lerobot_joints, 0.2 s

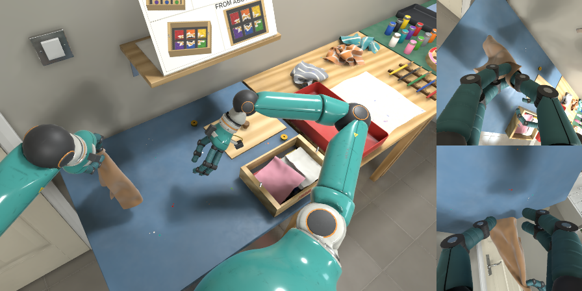R joints 118 91 -69 119 130 -60 -106, 458 -119 143, 3 66 -75, -93 30 23, 38, tips 0 -28 145, 12 27 147, -12 27 147. L joints 151 78 -76 109 -76 83 16, 521 123 295, 49 -26 -83, 47 -73 50, 0, tips 0 6 146, 12 -5 147, -12 -3 147. Torso joints 313. Base. Camera 22 136 862, 50 -38 -78, -57 -82 3
{"right_j1.pos": 118.0, "right_j2.pos": 91.0, "right_j3.pos": -68.9, "right_j4.pos": 118.6, "right_j5.pos": 129.8, "right_j6.pos": -59.8, "right_j7.pos": -106.2, "right_grip.pos": 30, "right_thumb_x.pos": 0.0, "right_thumb_y.pos": -28.0, "right_thumb_z.pos": 145.5, "right_index_x.pos": 11.5, "right_index_y.pos": 26.9, "right_index_z.pos": 146.7, "right_middle_x.pos": -11.5, "right_middle_y.pos": 26.6, "right_middle_z.pos": 146.8, "left_j1.pos": 151.5, "left_j2.pos": 77.8, "left_j3.pos": -75.8, "left_j4.pos": 109.1, "left_j5.pos": -75.7, "left_j6.pos": 82.6, "left_j7.pos": 16.1, "left_grip.pos": 0, "left_thumb_x.pos": 0.0, "left_thumb_y.pos": 5.9, "left_thumb_z.pos": 146.0, "left_index_x.pos": 11.5, "left_index_y.pos": -5.1, "left_index_z.pos": 146.6, "left_middle_x.pos": -11.5, "left_middle_y.pos": -2.8, "left_middle_z.pos": 146.9, "t1.pos": 312.9, "forward.pos": 0.0, "left.pos": 0.0, "turn_left.pos": 0.0}

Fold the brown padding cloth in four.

{"right_j1.pos": 114.4, "right_j2.pos": 92.0, "right_j3.pos": -67.1, "right_j4.pos": 118.5, "right_j5.pos": 133.0, "right_j6.pos": -57.9, "right_j7.pos": -117.4, "right_grip.pos": 30, "right_thumb_x.pos": 0.0, "right_thumb_y.pos": -28.1, "right_thumb_z.pos": 145.4, "right_index_x.pos": 11.5, "right_index_y.pos": 27.0, "right_index_z.pos": 146.7, "right_middle_x.pos": -11.5, "right_middle_y.pos": 26.6, "right_middle_z.pos": 146.7, "left_j1.pos": 152.9, "left_j2.pos": 77.5, "left_j3.pos": -73.1, "left_j4.pos": 110.4, "left_j5.pos": -76.3, "left_j6.pos": 86.6, "left_j7.pos": 11.1, "left_grip.pos": 0, "left_thumb_x.pos": 0.0, "left_thumb_y.pos": -20.4, "left_thumb_z.pos": 129.5, "left_index_x.pos": 11.5, "left_index_y.pos": 14.3, "left_index_z.pos": 135.9, "left_middle_x.pos": -11.5, "left_middle_y.pos": 17.0, "left_middle_z.pos": 136.2, "t1.pos": 313.4, "forward.pos": 0.0, "left.pos": 0.1, "turn_left.pos": 0.0}
